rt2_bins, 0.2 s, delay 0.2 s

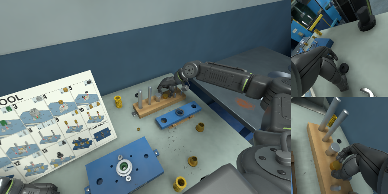R 525 -361 52, 1 0 -100, 78 62 1, 32, tips 12 16 105, 20 61 106, 6 59 106, -8 33 55, -18 33 50. L 306 198 13, 0 0 -100, 49 87 0, 31, tips 13 -9 92, 13 -69 93, 5 -36 63, -8 -34 56, -18 -32 50. Base. Head -27 46. Camera 125 -38 555, 62 -32 -72, -46 -89 0

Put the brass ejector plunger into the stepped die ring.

0 128 128 128 128 128 128 234 128 131 128 128 125 128 128 125 128 128 128 128 128 128 128 128 128 128 128 128 128 170 128 128 128 128 129 128 128 128 128 128 128 128 128 128 128 128 128 128 128 128
